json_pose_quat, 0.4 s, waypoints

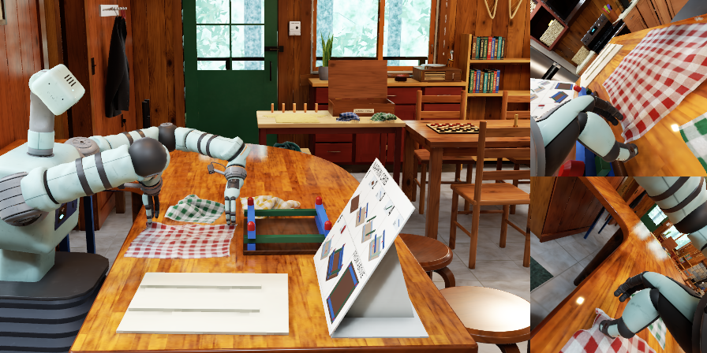R 311 174 1029, 0 0 -100, 0 100 0, 44, tips 13 11 104, 18 68 106, 4 68 105. L 542 172 1029, 0 0 -100, -3 100 0, 44, tips 13 -11 104, 18 -68 105, 4 -67 105. Base. Camera 695 -1695 1626, -3 97 -24, 100 3 0
{"right": {"position": [0.311, 0.174, 1.029], "rotation": [0.002, 0.001, -1.000, 0.001], "gripper": 0.044, "thumb": [0.013, 0.011, 0.104], "index": [0.018, 0.068, 0.106], "middle": [0.004, 0.068, 0.105]}, "left": {"position": [0.542, 0.172, 1.029], "rotation": [0.001, 0.016, -1.000, 0.002], "gripper": 0.044, "thumb": [0.013, -0.011, 0.104], "index": [0.018, -0.068, 0.105], "middle": [0.004, -0.067, 0.105]}, "base": [0.000, 0.000, 0.000]}

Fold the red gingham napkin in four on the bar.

{"right": {"position": [0.311, 0.174, 1.053], "rotation": [-0.001, -0.003, -1.000, 0.000], "middle": [0.004, 0.067, 0.105]}, "left": {"position": [0.541, 0.172, 1.051], "rotation": [0.001, 0.015, -1.000, 0.001], "index": [0.018, -0.067, 0.105], "middle": [0.004, -0.068, 0.105]}}
